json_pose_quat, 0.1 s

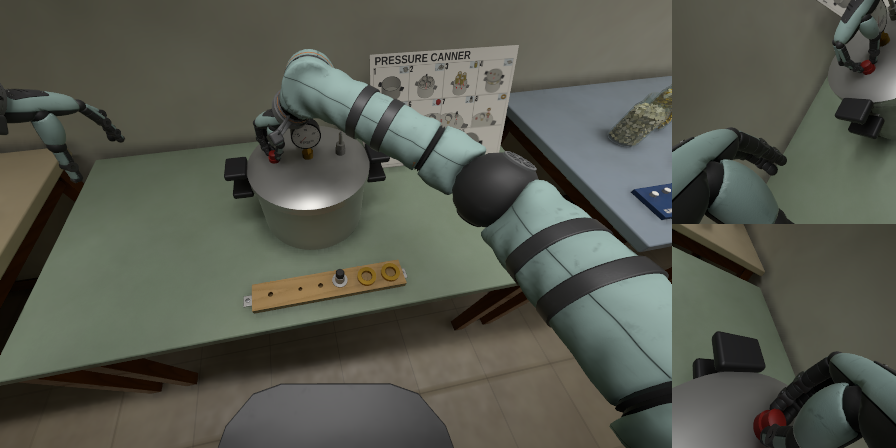R 601 131 208, 1 6 -100, 64 77 5, 11, tips 11 29 104, 16 53 106, 3 52 105. L 476 360 312, 0 0 -100, -98 17 0, 76, tips 13 5 105, 18 -84 105, 3 -84 105. Base. Head 0 45. Camera 162 2 576, 57 0 -82, 0 -100 0
{"right": {"position": [0.601, 0.131, 0.208], "rotation": [0.007, -0.340, -0.940, -0.029], "gripper": 0.011, "thumb": [0.011, 0.029, 0.104], "index": [0.016, 0.053, 0.106], "middle": [0.003, 0.052, 0.105]}, "left": {"position": [0.476, 0.360, 0.312], "rotation": [0.002, -0.643, 0.766, 0.001], "gripper": 0.076, "thumb": [0.013, 0.005, 0.105], "index": [0.018, -0.084, 0.105], "middle": [0.003, -0.084, 0.105]}, "base": [0.000, 0.000, 0.000], "head": [-0.002, 0.785]}

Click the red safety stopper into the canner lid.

{"right": {"position": [0.602, 0.132, 0.209], "rotation": [0.008, -0.341, -0.940, -0.029], "gripper": 0.000, "thumb": [0.011, 0.028, 0.104], "index": [0.016, 0.054, 0.106], "middle": [0.003, 0.053, 0.105]}, "left": {"gripper": 0.077}}
